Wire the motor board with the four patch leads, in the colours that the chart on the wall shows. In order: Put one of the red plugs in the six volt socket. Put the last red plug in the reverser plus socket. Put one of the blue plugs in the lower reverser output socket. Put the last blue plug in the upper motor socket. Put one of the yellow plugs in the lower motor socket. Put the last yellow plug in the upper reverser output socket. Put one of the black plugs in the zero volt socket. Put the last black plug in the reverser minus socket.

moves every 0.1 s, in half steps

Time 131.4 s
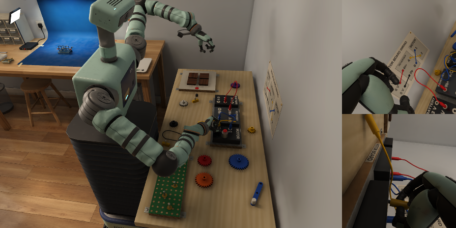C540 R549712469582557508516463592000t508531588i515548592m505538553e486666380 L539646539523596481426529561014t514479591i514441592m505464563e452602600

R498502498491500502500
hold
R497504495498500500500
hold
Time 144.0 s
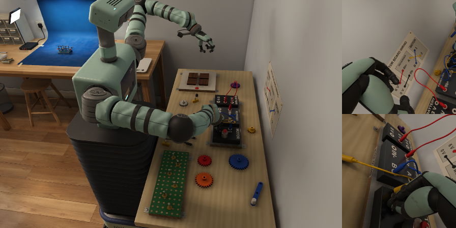C540 R545712465501600501564499577000t514541602i520540605m505538603e499635388 L539646539523596481426529561014t514479591i514441592m505464563e452602600

R496492497
hold
hold
hold
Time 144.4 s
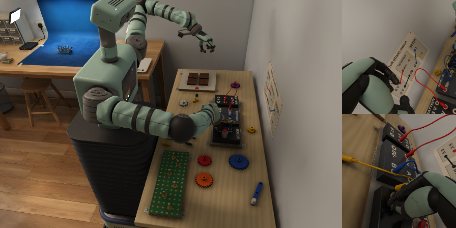C540 R545711465500600500564500577000t514541602i520541605m505538603e499635388 L540646539523596481426529561014t514479591i514441592m505464563e451602600

hold
hold
hold
hold
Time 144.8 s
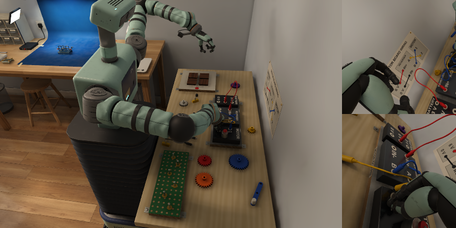C540 R545711465500600500564500577000t514541602i520541605m505538603e499635388 L539646539523596481426529561014t514479591i514441592m505464563e451602600

hold
hold
R496490497e502488502
R495482497
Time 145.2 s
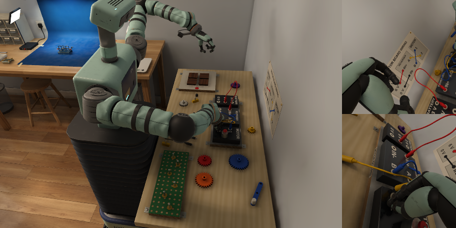C540 R544711465500600500564500577000t514541602i520541605m505538603e499633388 L539646539523596481426529561014t514479591i514441592m505464563e451602600

R486476499
R475470501
R469472504
R466476507
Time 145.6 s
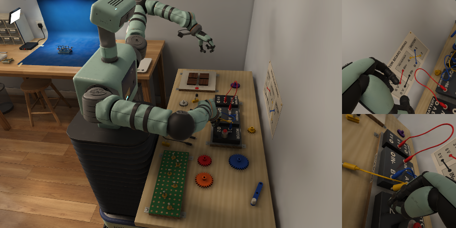C540 R540705465500600500564500577000t514541602i520541605m505538603e499630386 L539646539523596481426529561014t514479591i514441592m505464563e451602600

R461480512
R454486515
R454492517
R453496519
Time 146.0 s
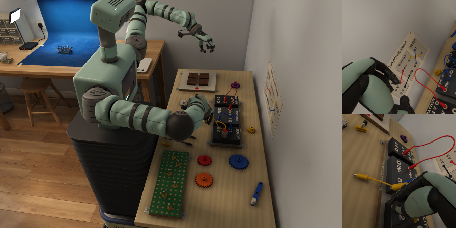C540 R531703469500600500564500576000t514541602i520541605m505538603e498630385 L539646539523596481426529561014t514479591i514441592m505464563e451602600

R451502521
R453508521
R455512519
R460514518
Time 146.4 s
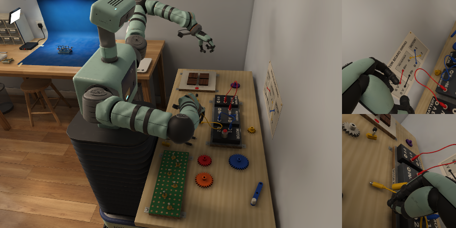C540 R521705473500600500564500576000t514541602i520541605m505538603e499634386 L539646539523596481426529561014t514479591i514441592m505464563e451602600

R469512514
R478510508
R489506502
hold
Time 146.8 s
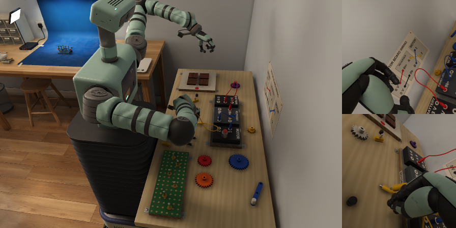C540 R517707476500600500564500577000t514541602i520541605m505538603e499638388 L539646539523596481426529561014t514479591i514441592m505464563e451602600

hold
hold
R501514496
R505534495
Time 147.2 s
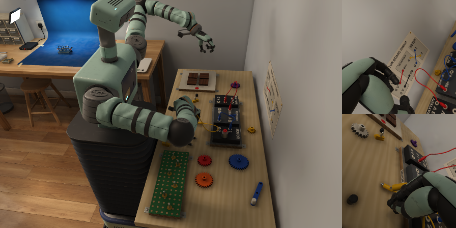C540 R517710475500600500564500577000t514541602i520541605m505538603e499639388 L539646539523596481426529561014t514479591i514441592m505464563e451602600

R507542495
R509542496e498526508
R509538496
R507532495
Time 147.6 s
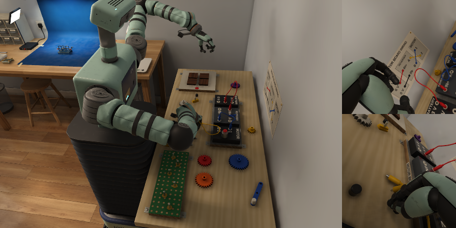C540 R520720475500600500564500577000t514541602i520541605m505538603e498645389 L539646539523596481426529561014t514479591i514441592m505464563e451602600

R503522496
R500514498
R500506498
hold
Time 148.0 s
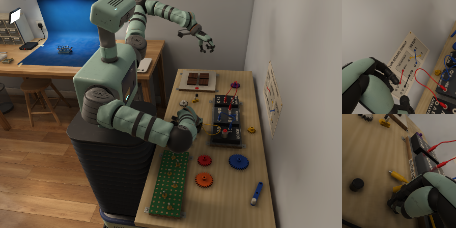C540 R521723475500600500564500577000t514541602i520541605m505538603e497648389 L539646539523596481426529561014t514479591i514441592m505464563e451602600

hold
hold
Rt499492501i500505501m499505500
Rt499491501
Ri500505501
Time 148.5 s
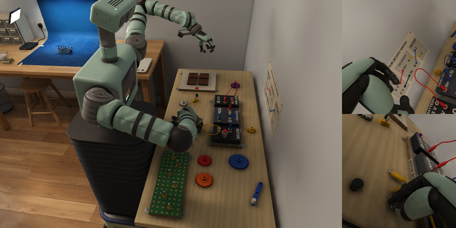C540 R521723475500600500564500577000t514539602i521545606m504540602e497648389 L539646539523596481426529561014t514479591i514441592m505464563e451602600

Rt498488502i499501500m500506502
Rt497488502i498499499m500507502
Rt497488501m500507502
Rt498488501i498498499m500507502
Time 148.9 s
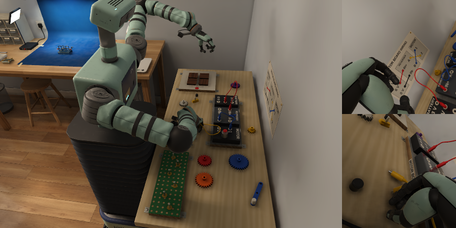C540 R521723475500600500564500577009t511525604i519545605m504548604e497648389 L539646539523596481426529561014t514479591i514441592m505464563e451602600

Rt498490500i499497498m500507501
Rt499494500m500507501
Rm500507501
Ri499497498m500508501
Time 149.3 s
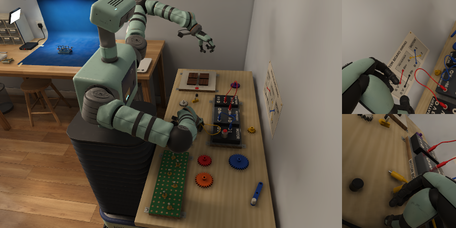C540 R521723475500600500564500577019t510517604i518542603m504557606e497648389 L539646539523596481426529561014t514479591i514441592m505464563e451602600

Rm500508501
Ri499497498m500508501
Ri500498498m500508500
Ri500498498m499507500
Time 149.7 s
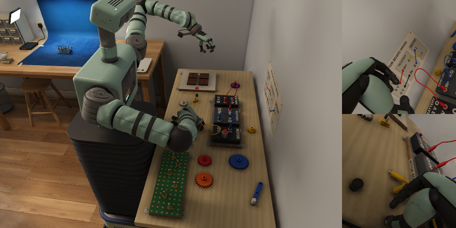C540 R521723475500600500564500577022t510517604i517538601m504566607e497648389 L539646539523596481426529561014t514479591i514441592m505464563e451602600

Ri500498498m499507500
Ri500498498m500508500
Ri500498497m500508499
Ri500498498m500507499
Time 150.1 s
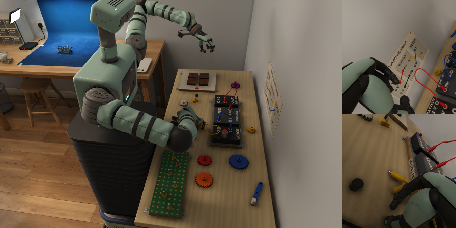C540 R521723475500600500564500577026t510517604i517535597m504575606e497648389 L539646539523596481426529561014t514479591i514441592m505464563e451602600

Rm500507499
hold
hold
R498490500m500501500
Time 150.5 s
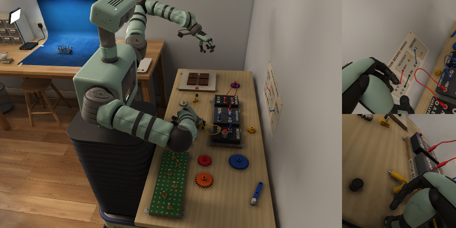C540 R520723475500600500564500577028t510517604i517535597m504581605e497648389 L539646539523596481426529561014t514479591i514441592m505464563e451602600

R500484500
R502474500
R504464503
R502454502
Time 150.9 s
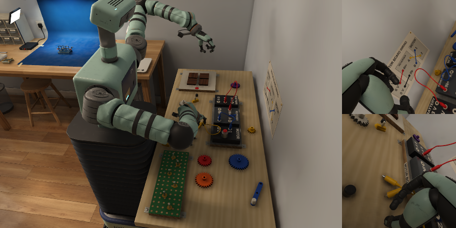C540 R521717475500600500564500577028t510517604i517535597m503581605e498644389 L539646539523596481426529561014t514479591i514441592m505464563e451602600

R502448500
R502444498
R500446498
R498466500
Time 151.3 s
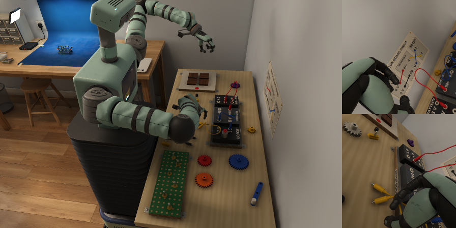C540 R522706475500600500564500577028t510517604i517535597m503581605e499636388 L539646539523596481426529561014t514479591i514441592m505464563e451602600

R498488500
hold
hold
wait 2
Rt500499500i500503502m500499500
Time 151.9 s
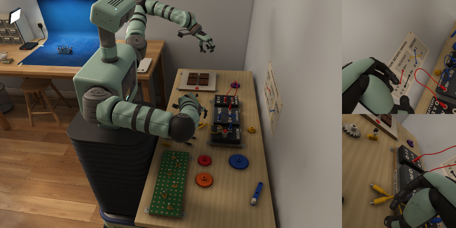C540 R522705475500600500564500577028t510517604i517535597m503581605e499635388 L539646539523596481426529561014t514479591i514441592m505464563e451602600

Rt500493501i500515508m500488498
Rt502485502i500534511m500467485
Rt503478500i498543507m501461469
Rt503481499i497535501m502469460
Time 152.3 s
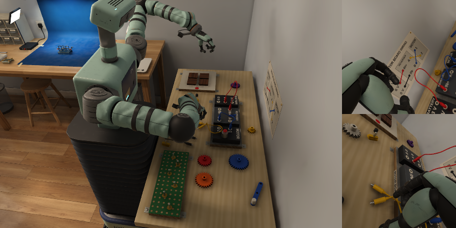C540 R522705475500600500564500577041t511504606i517565608m504551592e499635388 L539646539523596481426529561014t514479591i514441592m505464563e451602600

Rt502485497i496524495
Rt501492498
hold
hold
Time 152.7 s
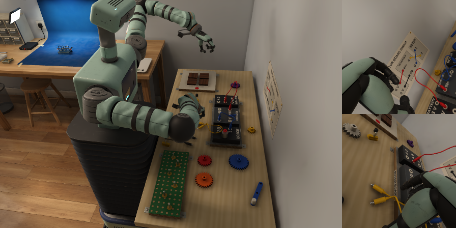C540 R522705475500600500564500577060t513490603i513588603m505537563e499635388 L539646539523596481426529561014t514479591i514441592m505464563e451602600

Ri500501500
R498496500t500507501i500495501
R504500511503498505500t500510499i500487495
R510506522508498510500t500514493i500483488
R514512531511498515500t500513487i500486487e509504528
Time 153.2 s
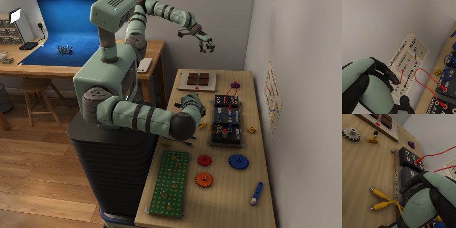C540 R524707479495600504564500577040t513502601i513572597m505537563e500635390 L539646539523596481426529561014t514479591i514441592m505464563e451602600

R519518539514498519500t500511488i500490492
R520520543516498520500t500511492i501490497
R518518540516498520500t500510497i501490500
R511516525515498515500t501510499i501495500
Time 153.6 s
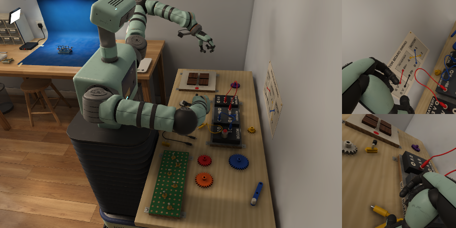C540 R528711489479597515562501578021t513515591i514561592m505537563e502637399 L540646539523596481426529561014t514479591i514441592m505464563e451602600

R505516507512498511500t500504500i500496500
hold
R496500497
Rt500501500i500499500
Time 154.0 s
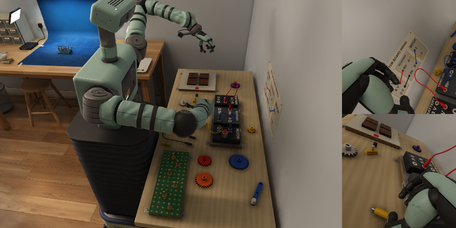C540 R528713489476595519561500579017t513518591i514558592m505537563e502640400 L539646539523596481426529561014t514479591i514441592m505464563e451602600

Rt501502500
Rt500500499i500498499
Rt501503498i501495498m500500498
Rt500501500i500501500m500500499
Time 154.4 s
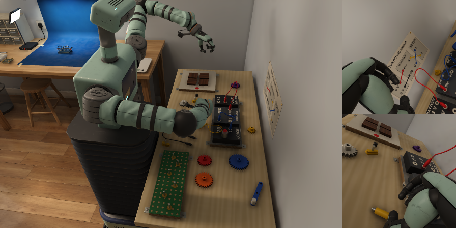C540 R528713489476595518561500579014t514520590i515556591m505537562e502640400 L539646539523596481426529561014t514479591i514441592m505464563e451602600

R496498497i500502500
Rm500500501
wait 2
R491510504
R484526509502502500500
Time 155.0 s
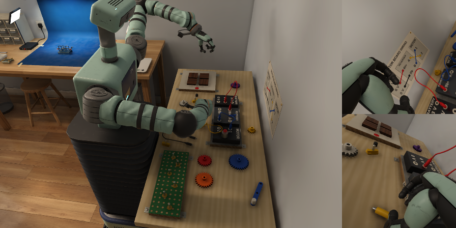C540 R528714489476595518561500579015t514520591i514558591m505537562e502641400 L539646539523596481426529561014t514479591i514441592m505464563e451602600

R483530511
R486530509
R491528504500500500500
R496526499e498514512
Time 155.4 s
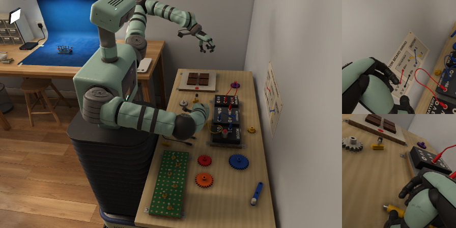C540 R525722491475595519562500578015t514520591i514558591m505537562e501647402 L539646539523596481426529561014t514479591i514441592m505464563e451602600

R500518498
R501508496
R500500492
R498496489
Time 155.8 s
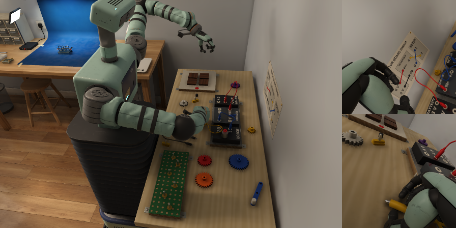C540 R526725491475595519562500578015t514520591i514558591m505537562e501648403 L539646539523596481426529561014t514479591i514441592m505464563e451602600

R498496487
R498496487
R500498490
R499502494
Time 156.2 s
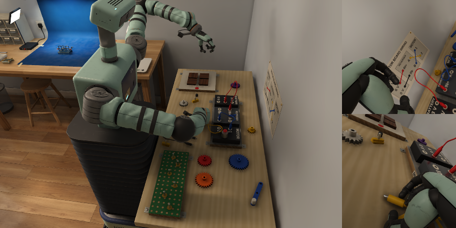C540 R526725489475595519562500578015t514520591i514558591m505537562e501648401 L539646539523596481426529561014t514479591i514441592m505464563e451602600

R499502496
hold
hold
hold
